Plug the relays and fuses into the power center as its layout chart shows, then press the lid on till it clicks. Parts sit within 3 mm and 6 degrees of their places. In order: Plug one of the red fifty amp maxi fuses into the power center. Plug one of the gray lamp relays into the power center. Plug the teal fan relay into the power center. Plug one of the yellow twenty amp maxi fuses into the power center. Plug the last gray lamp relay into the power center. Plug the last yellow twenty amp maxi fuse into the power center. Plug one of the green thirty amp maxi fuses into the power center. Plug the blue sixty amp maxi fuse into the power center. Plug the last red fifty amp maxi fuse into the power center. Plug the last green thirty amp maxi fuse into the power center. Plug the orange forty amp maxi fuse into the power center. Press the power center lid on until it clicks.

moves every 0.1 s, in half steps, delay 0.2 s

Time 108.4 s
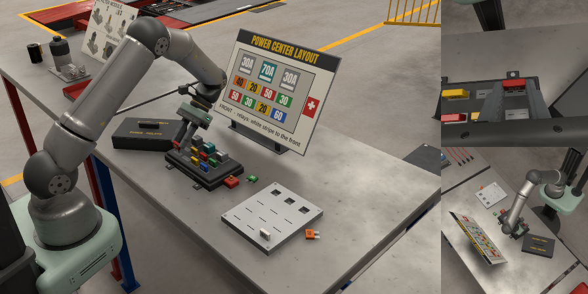C533 R456677528447571454435500576028e452580493

R502504500
R500506500
R502512500
R500514500
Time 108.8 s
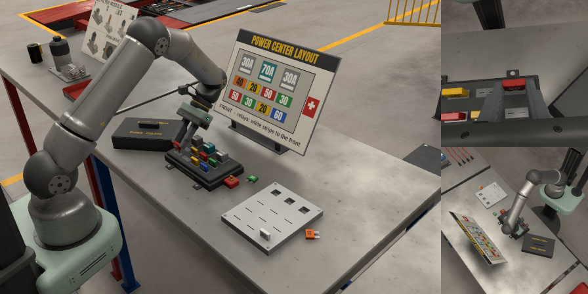C533 R456677528447571454435500576028e452580493

hold
hold
hold
R500510500
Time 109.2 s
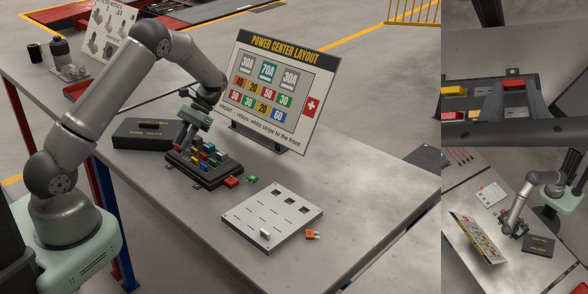C533 R456679528447571454435500576028e453581494

R500516500
R500520500
R500522500
R500518500
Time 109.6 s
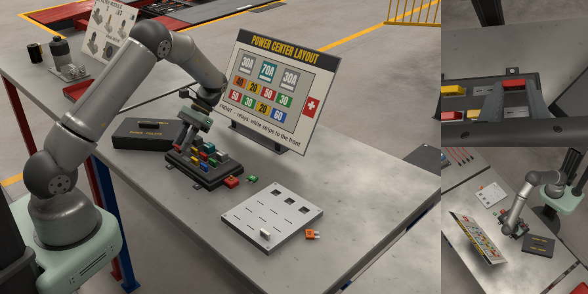C533 R456681528447571454435500576028e453582494

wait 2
R500506500
R500500500
R500498500
hold
